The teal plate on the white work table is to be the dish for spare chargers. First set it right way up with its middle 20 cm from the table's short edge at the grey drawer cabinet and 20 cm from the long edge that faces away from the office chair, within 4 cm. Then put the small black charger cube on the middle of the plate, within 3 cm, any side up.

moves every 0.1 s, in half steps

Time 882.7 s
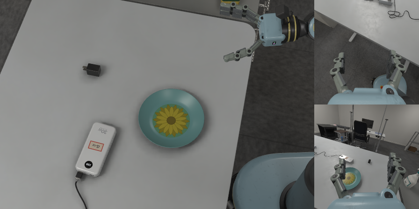C563 R539760432400510498496478597104e653713470 L564779270436574479473503596104e670742322

R500500500500500500460
R500506498492500497460
R502518494477500492460
R501526490467500489460
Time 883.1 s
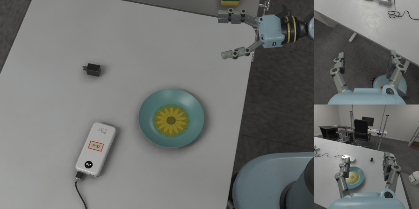C563 R539763432401513497495489599078e653713470 L564779270436574479473503596104e670742322

R501528490465500489460
R503528490465500487460
R503528492465500487467
R503530490465502487500
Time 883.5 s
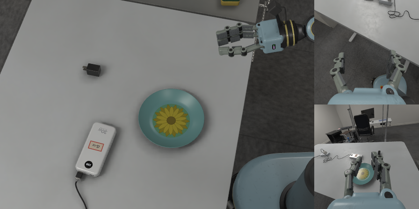C563 R540769430402521493496516599024e652714470 L564779270436574479473503596104e670742322

R501530490465504487500
R503528490467504485500
R503528490467504485500
R501528490467504485500
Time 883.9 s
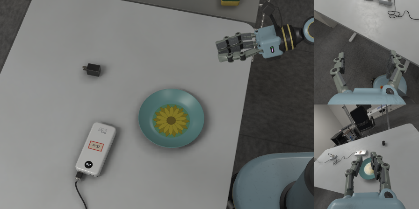C563 R540775427405529490502540592024e651715469 L564779270436574479473503596104e670742322

R501528490467504485500
R503530492467506485500
R503530492467508485500
R503528490469508484500
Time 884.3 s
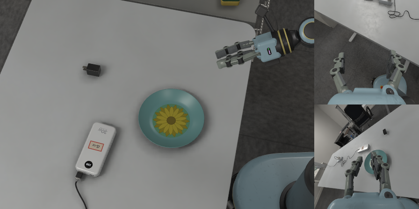C563 R541781425408536486512561579024e649717469 L564779270436574479473503596104e670742322

R503528490468508482500
R503530490468510482500
R503530490468510482500
R503530492468512482500
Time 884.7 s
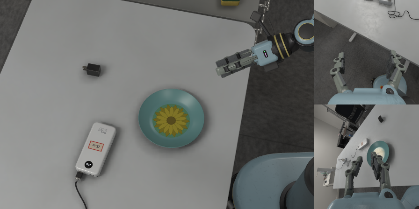C563 R541788423412544483526575561024e647718468 L564779270436574479473503596104e670742322

R503530492468512482500
R503530490470512482500
R503530490470512482500
R503530490470514480500
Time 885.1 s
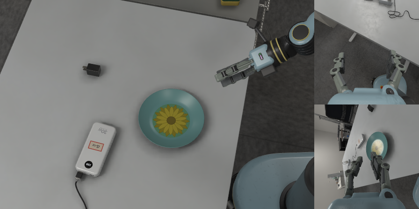C563 R542794421416551481541582540024e645720468 L564779270436574479473503596104e670742322

R503530492472514480500
R503530492472514480500
R505530492472516480500
R503522492481512485500
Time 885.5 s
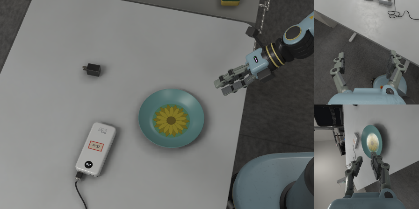C563 R542800419422558479556581518024e643723467 L564779270436574479473503596104e670742322

R502510496
R502502500498500498500
hold
hold
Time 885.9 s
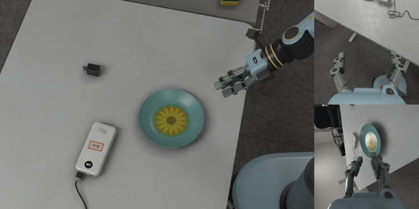C563 R543801418422559478557581516024e642723467 L564779270436574479473503596104e670742322

R500506500 L500504500
R500518500e500518500 L500518500e500518500
R500534500e500536500 L500534500e500536500
R500548502e500546498 L500548500e500546500
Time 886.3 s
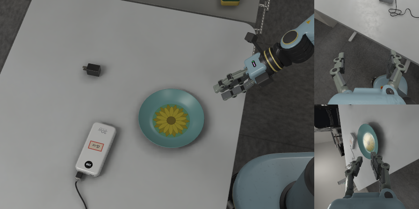C563 R542807419422559478557581516024e642727466 L564784270436574479473503596104e670746322

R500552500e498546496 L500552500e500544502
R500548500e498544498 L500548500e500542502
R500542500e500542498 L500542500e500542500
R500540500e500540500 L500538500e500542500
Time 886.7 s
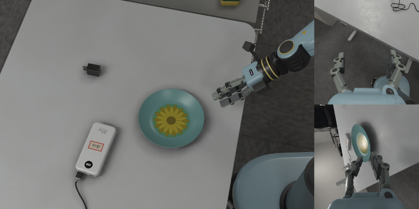C563 R542817418422559478557581516024e642736466 L564794270436574479473503596104e670755322

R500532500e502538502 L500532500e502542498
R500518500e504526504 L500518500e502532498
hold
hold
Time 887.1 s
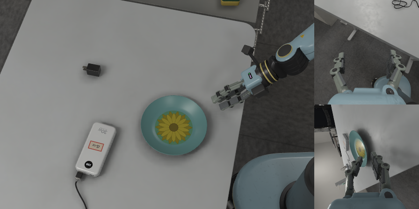C563 R542820418422559478557581516024e642742467 L564798270436574479473503596104e670761322

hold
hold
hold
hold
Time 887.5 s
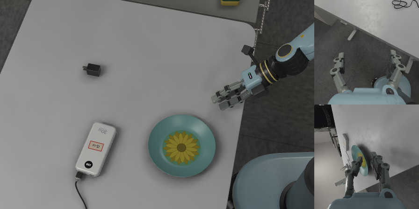C563 R542820419422559478557581516024e642742467 L564798269436574479473503596104e670761322

hold
R505500482500490500500
R511500463500482500500
R513500457500478500500
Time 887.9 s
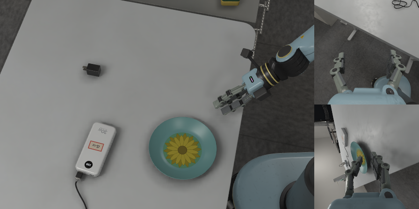C563 R544820414424559472555581520024e643742465 L564798270436574479473503596104e670761322

R511500459500480500500
R508500473500486500500
R503500488500492500500
R502500496
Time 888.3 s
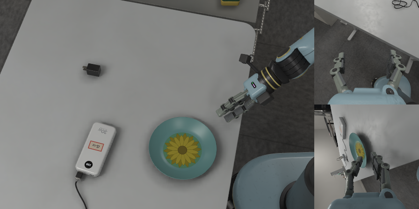C563 R545820409427559466553581525024e643743464 L564798270436574479473503596104e670761322

hold
hold
hold
R505500486500502500500
R512500469500504500500
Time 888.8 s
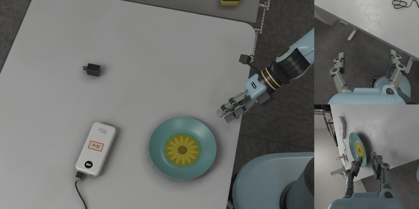C563 R545820408427559466553581525024e644743462 L564798270436574479473503596104e670761322

R513498461500504500500
R511500465500504500500
R508500477
R505500490
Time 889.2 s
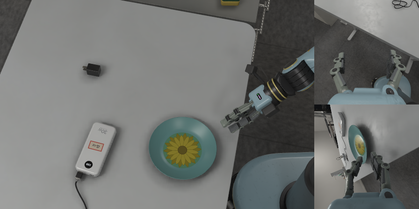C563 R548820401426559468554581524024e648743453 L564798269436574479473503596104e670761322

R502500498
hold
hold
R490514495
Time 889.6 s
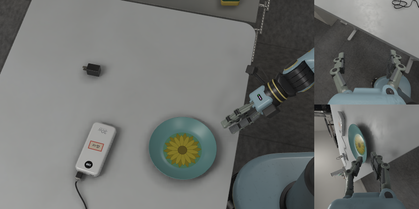C563 R548820400426559468554581524024e648743453 L564798270436574479473503596104e670761322

R477526492
R467528489500502500500
R465524487
R469518486
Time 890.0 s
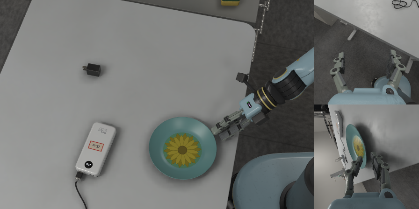C563 R542826398425559468554581523024e641748451 L564798270436574479473503596104e670761322

R471512488
R473506488
R477504490
R488502495
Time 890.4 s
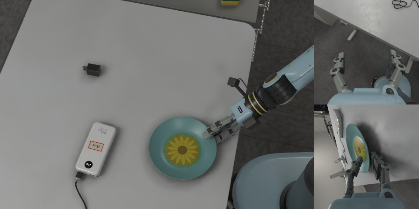C563 R536828395425559468554581523024e636752449 L564798269436574479473503596104e670761322

hold
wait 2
R500500500
R500500500500500500476
hold
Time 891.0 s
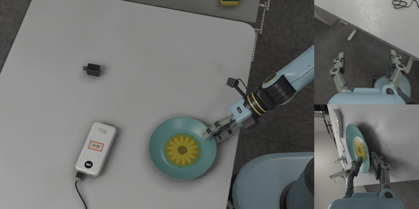C563 R535828395426559468554581523024e635752449 L564798269436574479473503596104e670761322

hold
hold
hold
hold
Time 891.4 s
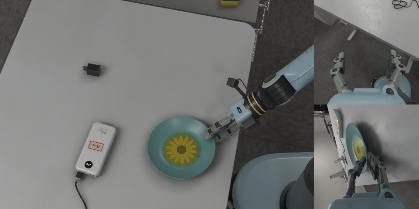C563 R535828395426559468554581523003e635752449 L564798269436574479473503596104e670761322

R500490500498500502500
R500474502496500506500
R501464508495500510500
R499462516495500512500
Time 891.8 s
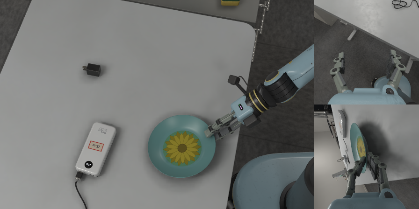C563 R536824396424556467551583522003e637751450 L564798269436574479473503596104e670761322

R499470516497498508500
R499484508498498504500
R498494500498500502500
hold
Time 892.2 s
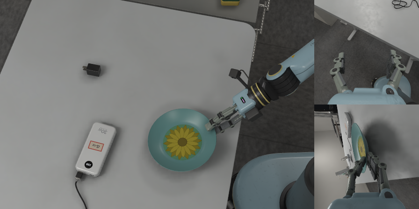C563 R536820398422552466548585521003e638749453 L564798270436574479473503596104e670761322

hold
hold
R500496526500510500500
R502492556500520500500
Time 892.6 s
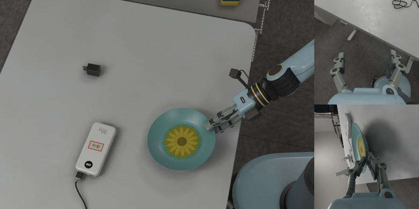C563 R535820400421552468549585519003e638749454 L564798269436574479473503596104e670761322

R504488580502528498500
R506488594502532498500
R506492598502534498500
R506494600502536498500
